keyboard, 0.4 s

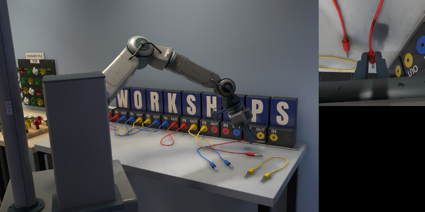R 332 441 1238, 44 89 -15, 33 0 95, 13. Base. Camera 1371, -1 23 97, 100 5 0

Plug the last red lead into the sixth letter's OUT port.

> a69 r18 w33 q30 x12
